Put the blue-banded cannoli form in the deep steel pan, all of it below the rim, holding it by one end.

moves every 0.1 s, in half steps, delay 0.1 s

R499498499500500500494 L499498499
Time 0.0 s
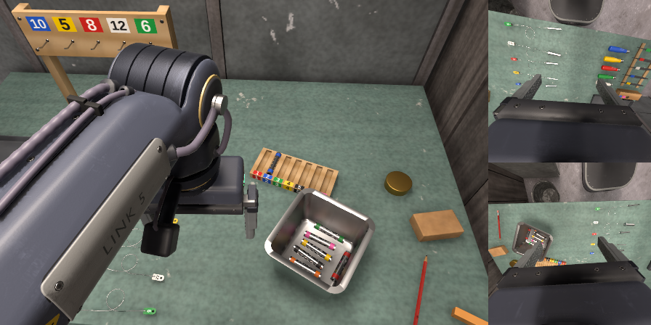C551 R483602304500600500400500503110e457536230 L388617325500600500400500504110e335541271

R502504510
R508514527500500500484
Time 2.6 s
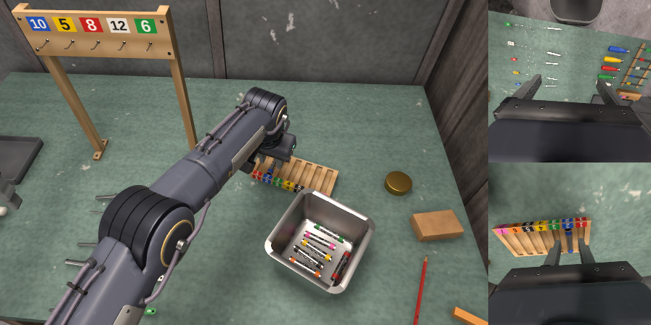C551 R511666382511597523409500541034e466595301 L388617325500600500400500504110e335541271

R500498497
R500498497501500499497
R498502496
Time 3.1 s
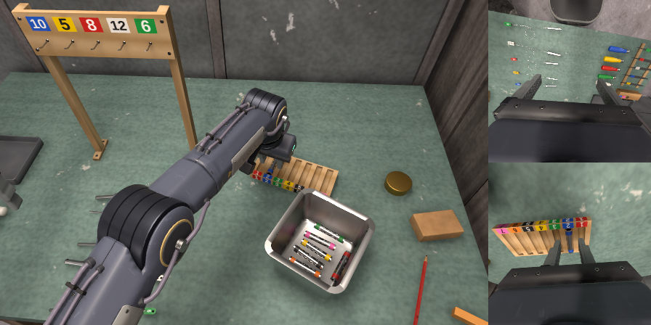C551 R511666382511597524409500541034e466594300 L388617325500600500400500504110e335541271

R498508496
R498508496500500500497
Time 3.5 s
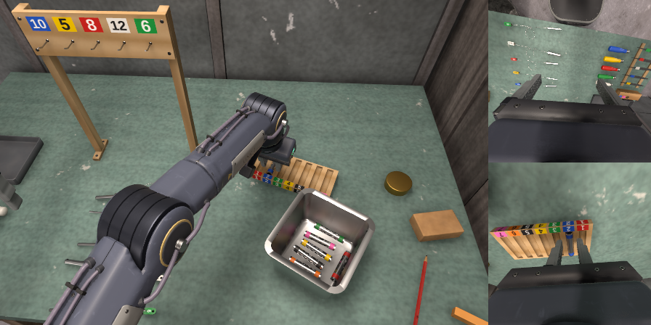C551 R511668381511597524409500541028e466595301 L388617325500600500400500504110e335541271

R497506497
R499504499
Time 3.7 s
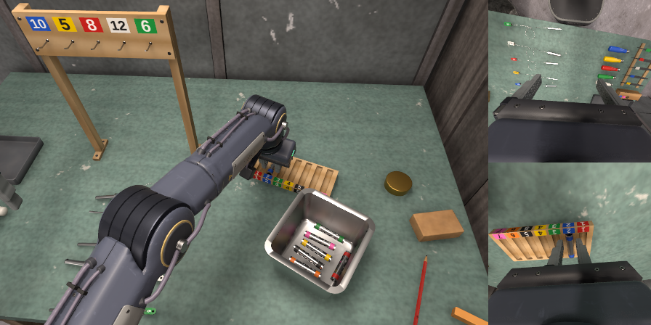C551 R511670381511597524409500541025e466595301 L388617325500600500400500504110e335541271

R500504497
R497504497
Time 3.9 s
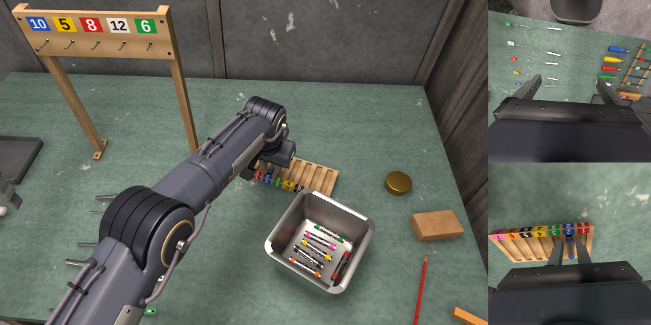C551 R511670381511597524409500541025e466596301 L388617325500600500400500504110e335541271

R497504497
R497498497
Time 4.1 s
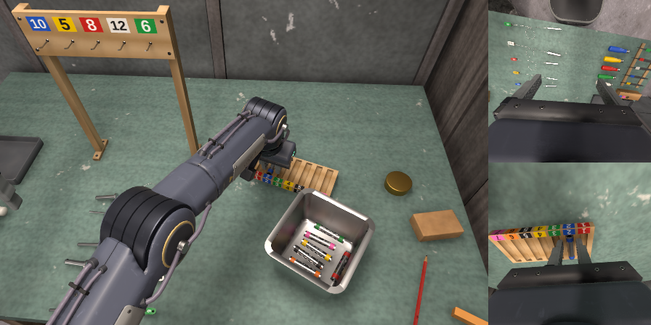C551 R511671381511596524409500541025e466596301 L388617325500600500400500504110e335541271

hold
hold
hold
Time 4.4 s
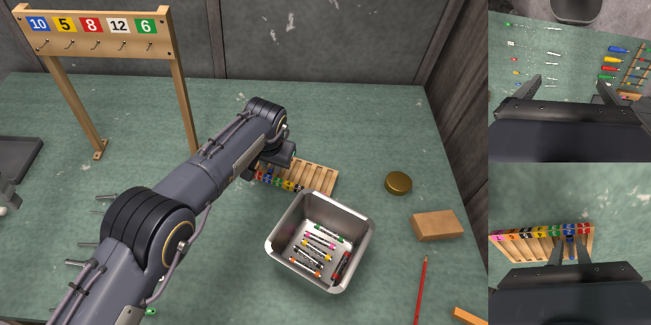C551 R511671381511597524409500541025e466596301 L388617325500600500400500504110e335541271

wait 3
R497500497500500500497
hold
hold
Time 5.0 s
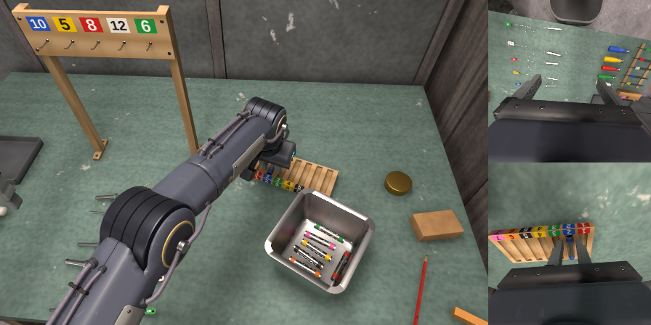C551 R511671381511597524409500541024e466596301 L388617325500600500400500504110e335541271

R498500496500500500497
hold
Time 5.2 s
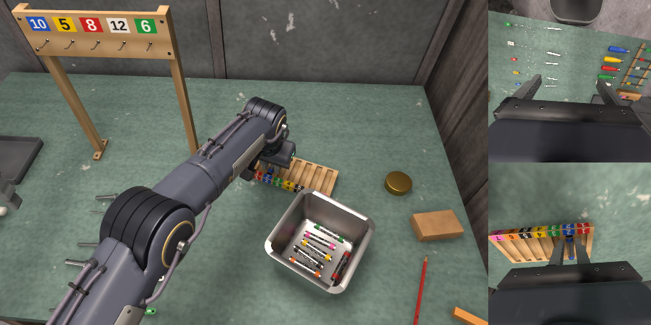C551 R511671381511597524409500541019e466596301 L388617325500600500400500504110e335541271

R500500497500500500497
hold
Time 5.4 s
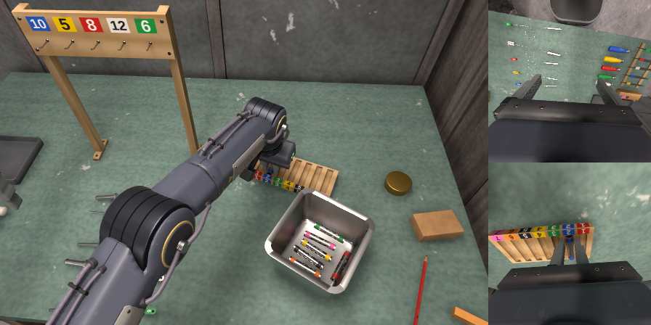C551 R511671381511597524409500541016e466596301 L388617325500600500400500504110e335541271

R499500499501500499497
hold
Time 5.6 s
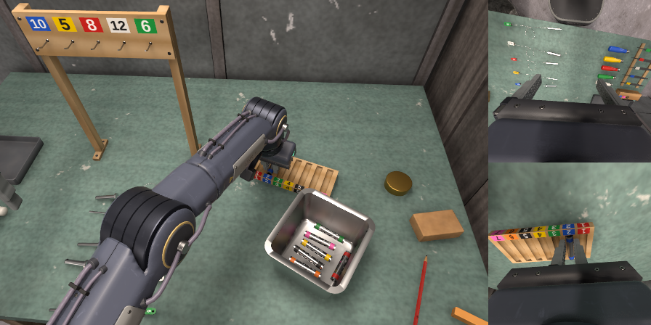C551 R511671381511597524409500541014e466596301 L388617325500600500400500504110e335541271

R497500497500500500497
hold
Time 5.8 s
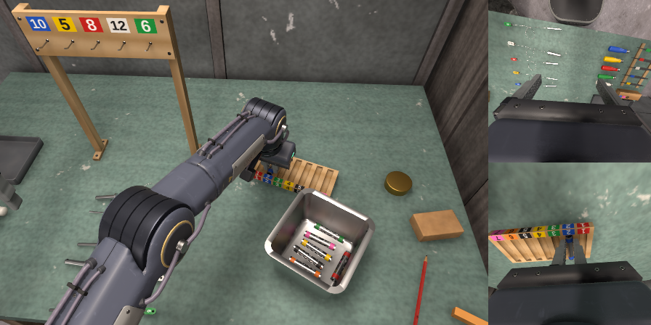C551 R511671381511596524409500541014e466595301 L388617325500600500400500504110e335541271

hold
R498498496
R498486496
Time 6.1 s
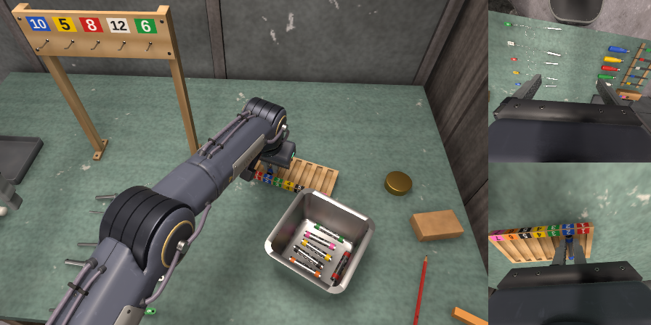C551 R511671381511596524409500541013e466596301 L388617325500600500400500504110e335541271

R497472497
R499450499
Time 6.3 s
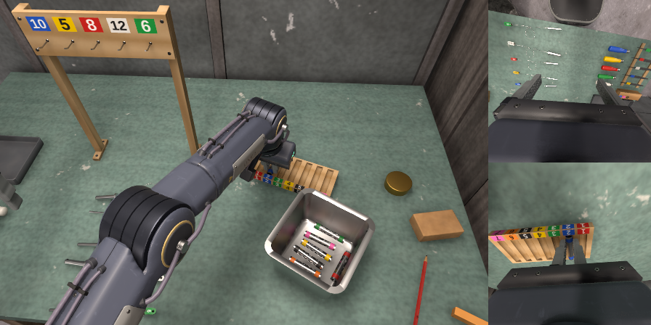C551 R511670381511597524409500541013e466595301 L388617325500600500400500504110e335541271

R499442499
R497458497
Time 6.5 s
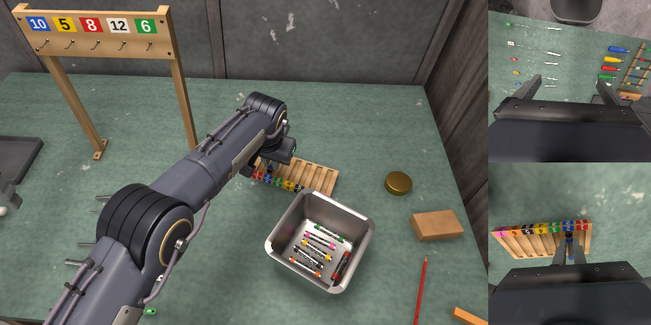C551 R511666381511597524409500541013e466593300 L388617325500600500400500504110e335541271

R497482497
hold
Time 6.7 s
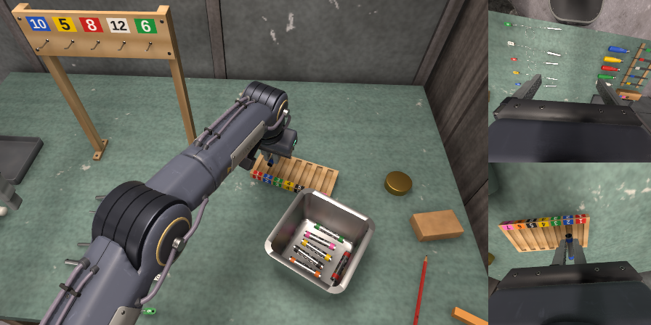C551 R511661381511596524409500541013e466591300 L388617325500600500400500504110e335541271

hold
hold
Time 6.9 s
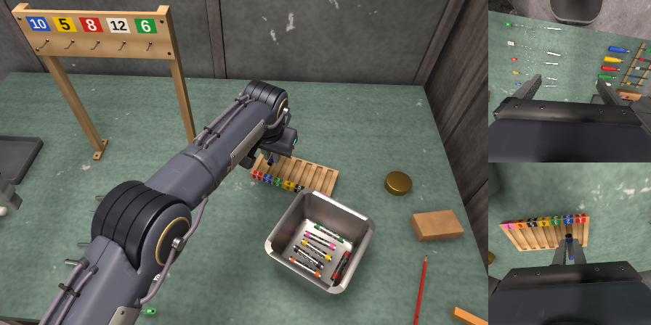C551 R511660381511596524409500541013e466591300 L388617325500600500400500504110e335541271

hold
R496496496
hold
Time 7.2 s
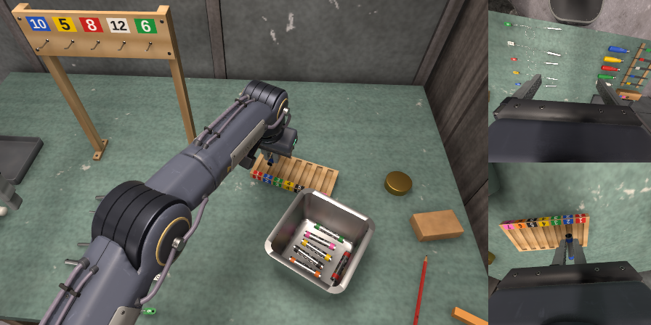C551 R511661381511596524409500541013e466591300 L388617325500600500400500504110e335541271

R496496496
hold
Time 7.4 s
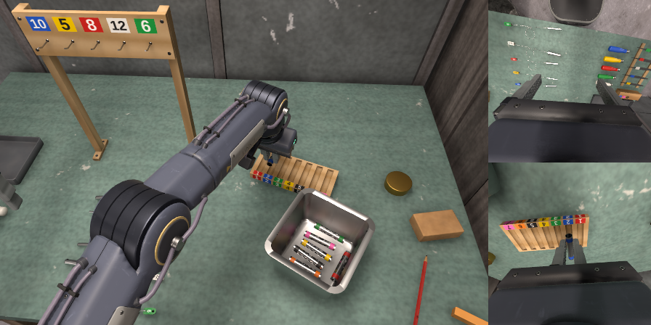C551 R511660381511597524409500541013e466591299 L388617325500600500400500504110e335541271

hold
R501476490
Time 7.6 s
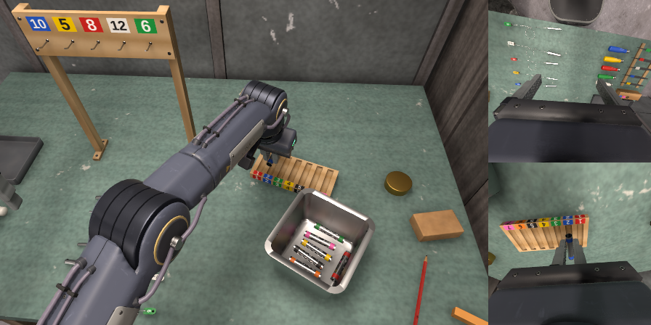C551 R511660381511597524409500541013e466590299 L388617325500600500400500504110e335541271

R505456477500502500500
R510436460
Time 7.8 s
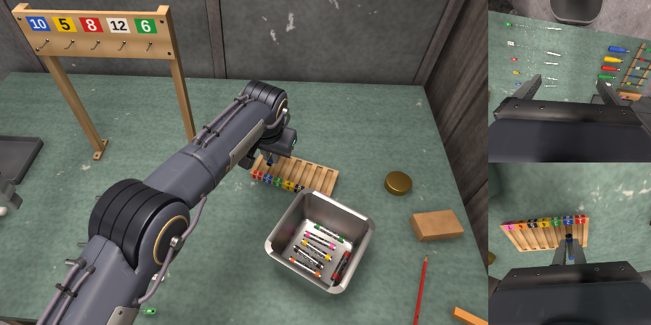C551 R511659380511597524409500541013e466589299 L388617326500600500400500504110e335541271

R514428444500504500500
R520430429500508500500
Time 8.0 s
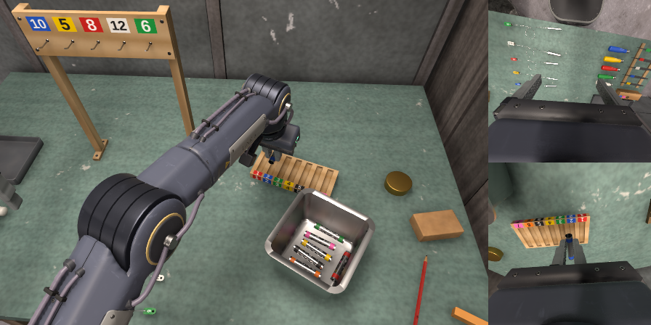C551 R512653377511596524409500542013e466582296 L388617325500600500400500504110e335541271

R523446417500508500500
R527464407500508500500
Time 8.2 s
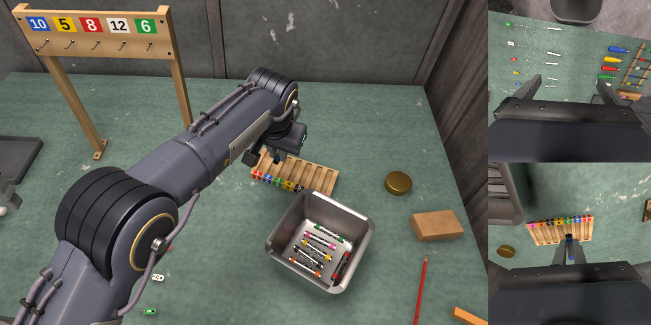C551 R514646370512596524410500544013e465573291 L388617325500600500400500504110e335541271

R528478403500508500500
R530488401497510500500
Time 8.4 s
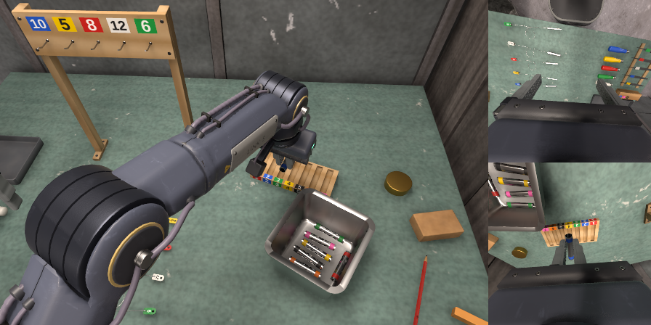C551 R517642360512596524412500547013e466565284 L388617325500600500400500504110e335541271

R530494401497510500500
R530502401500508500500
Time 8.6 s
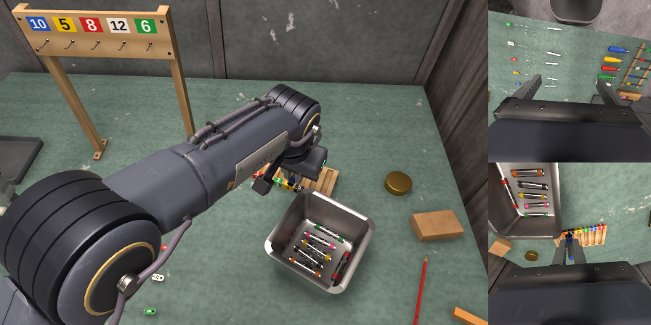C551 R521640350513596523413500550013e466559278 L388617325500600500400500504110e335541271

R530510401500508500500
R524534416500508500500
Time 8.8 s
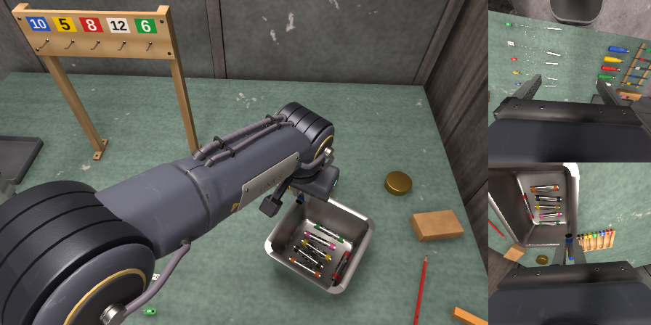C551 R524641339514596523415500553013e467554272 L388617325500600500400500504110e335541271

R518558432500508500500
R511580456
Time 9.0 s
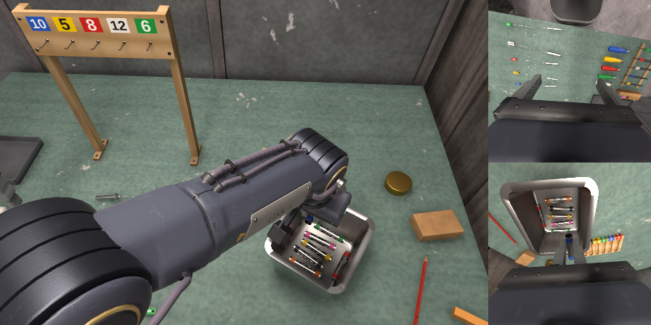C551 R527644330514596522417500555013e468552267 L388617325500600500400500504110e335541271

R505588477497502500500
R500580492
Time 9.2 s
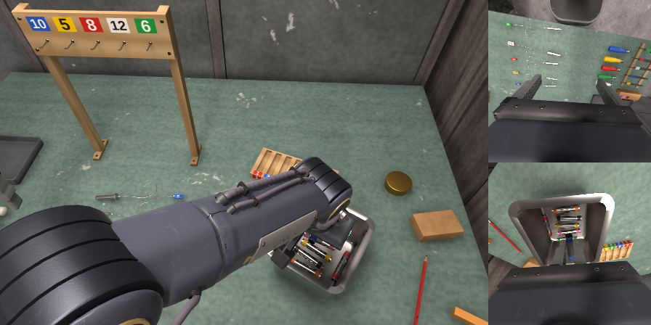C551 R529655324515596522418500557013e472556269 L388617325500600500400500504110e335541271

R497560497500502500500
R498538496
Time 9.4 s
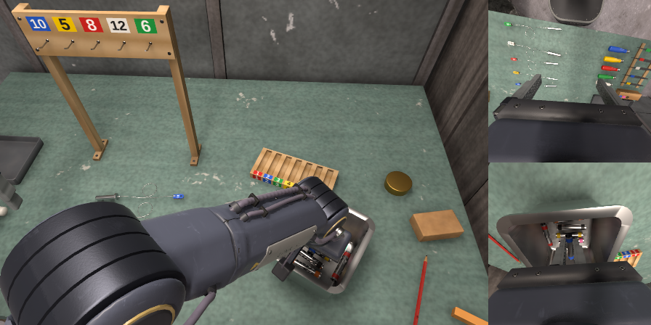C551 R529662324515597521418500557013e473557270 L389617326500600500400500504110e335541271

R499524499
R499514499
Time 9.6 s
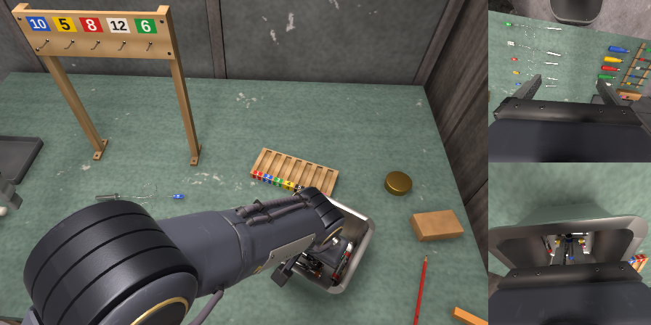C551 R529666324515597521418500558013e474560272 L388617325500600500400500504110e335541271

R499506499
R499500499
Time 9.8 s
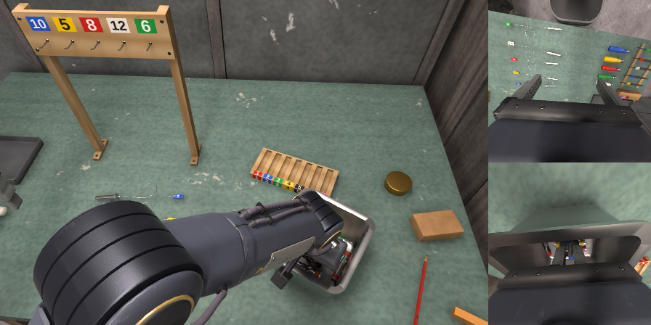C551 R529668324515597521418500558013e475561272 L388617325500600500400500504110e335541271

hold
hold
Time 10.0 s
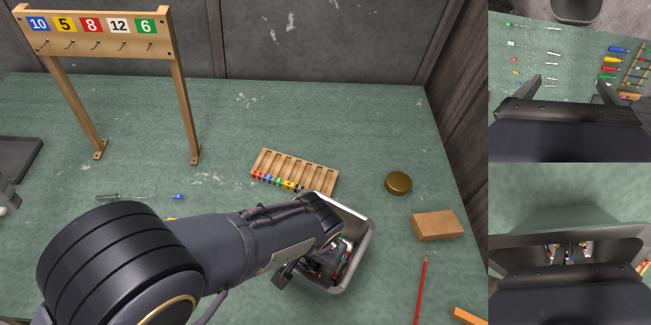C551 R529669324515597521418500558013e475561272 L388617325500600500400500504110e335541271

hold
R499498499501500499508
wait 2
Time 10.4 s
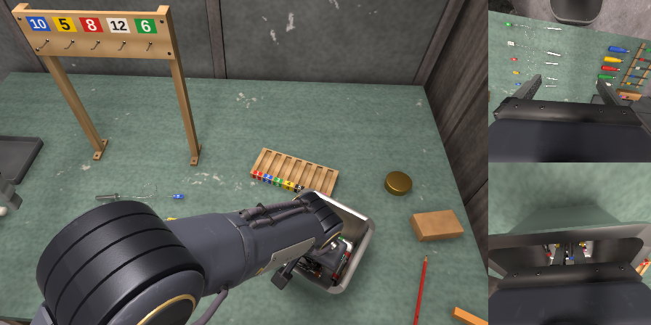C551 R529669324515597521418500558013e475561272 L388617325500600500400500504110e335541271

hold
R497494497
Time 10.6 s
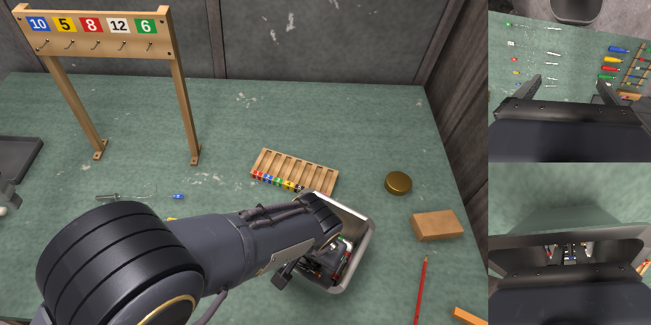C551 R529669324515596522418500558021e475561272 L388617325500600500400500504110e335541271

R497478497
R497460497499500501507
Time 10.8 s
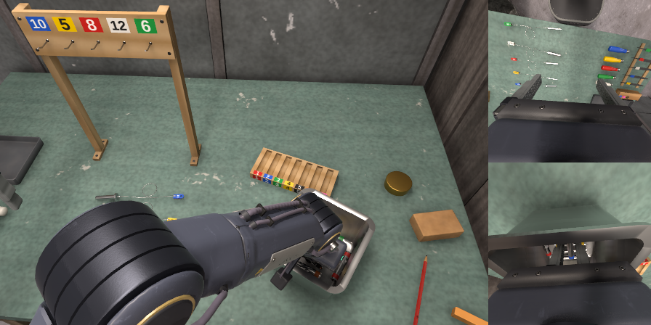C551 R529669324515596522418500558021e475561272 L388617325500600500400500504110e335541271

R497438497493500504500
R496424496486500509510
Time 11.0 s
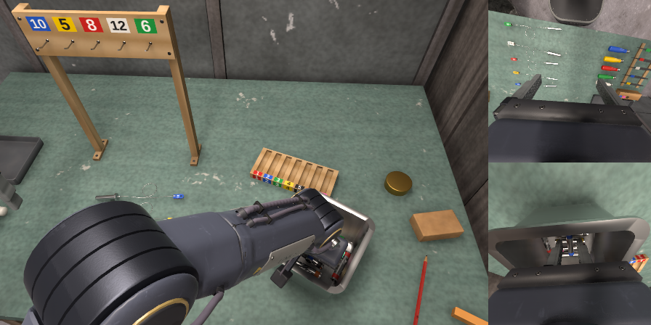C551 R529665324515597521418500558028e474559271 L388617325500600500400500504110e335541271

R494412495482500513500
R494410492479500513508
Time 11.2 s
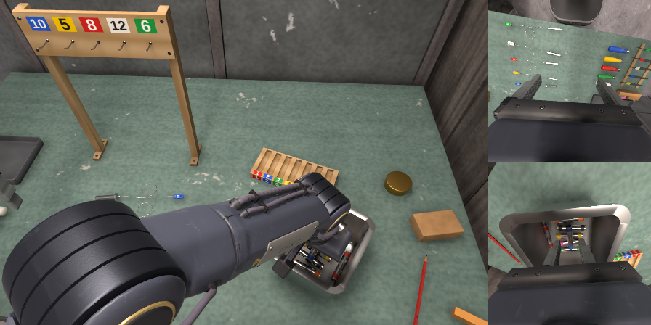C551 R528657324512598517418500558038e472557270 L388617325500600500400500504110e335541271

R496414493479500513500
R496422493482500513504
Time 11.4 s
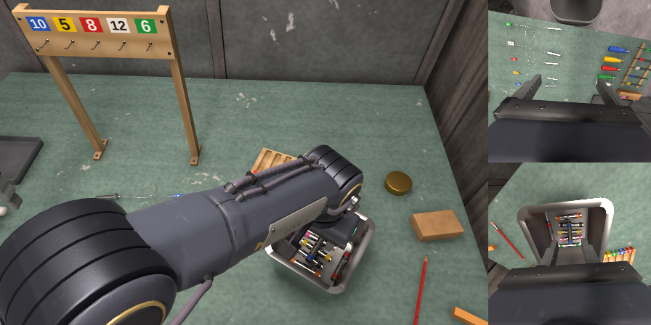C551 R528648323507599509418500558046e471556270 L388617325500600500400500504110e335541271

R496440496489500509500e496508513
R497460497494500503500
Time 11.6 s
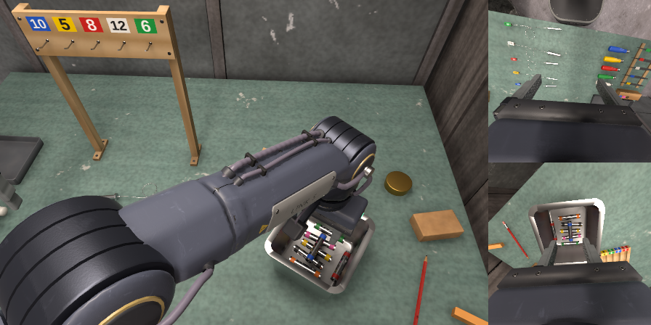C551 R528639323502600503418500558050e471556271 L388617325500600500400500504110e335541271

R496480499
hold
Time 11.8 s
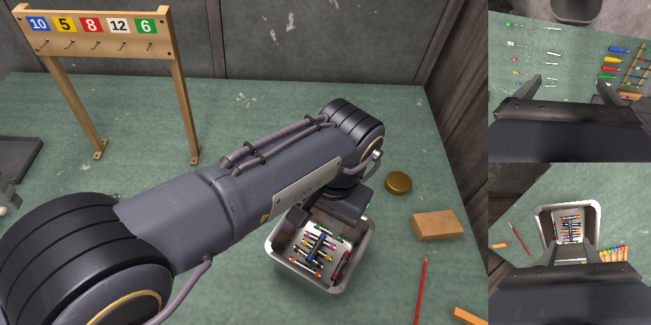C551 R528635323501600501418500558050e470556272 L388617325500600500400500504110e335541271

hold
hold
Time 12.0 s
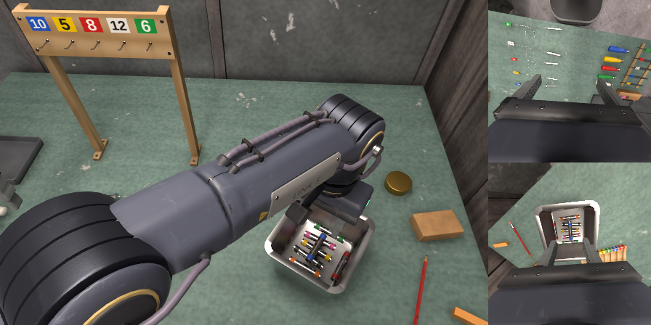C551 R528634322501600500418500558050e470556272 L388617325500600500400500504110e335541271

hold
hold
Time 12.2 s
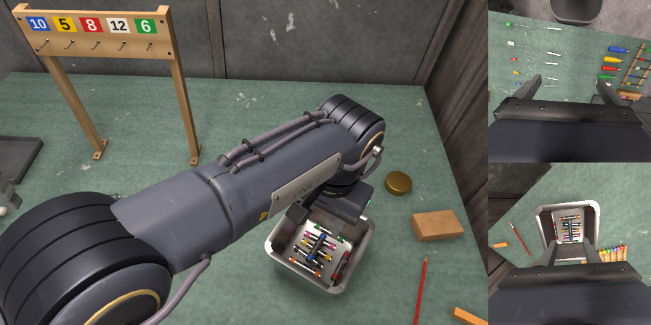C551 R528634322501600500418500558050e470556272 L388617325500600500400500504110e335541271

hold
hold
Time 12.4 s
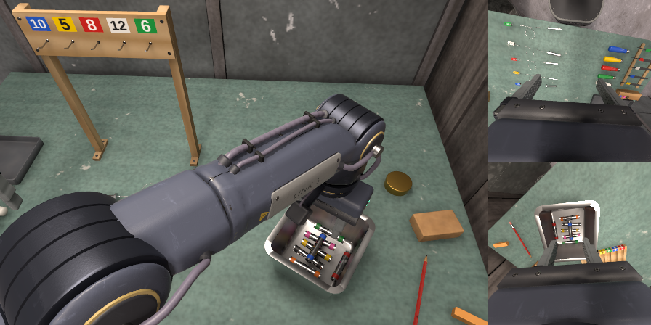C551 R528634322501600500418500558050e470556272 L388617325500600500400500504110e335541271

hold
hold
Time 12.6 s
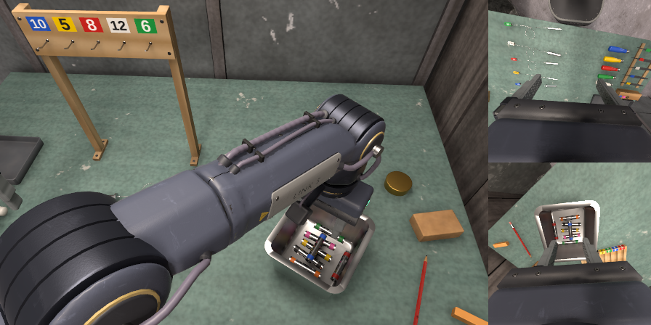C551 R528634322501600500418500558050e470556272 L388617325500600500400500504110e335541271

done
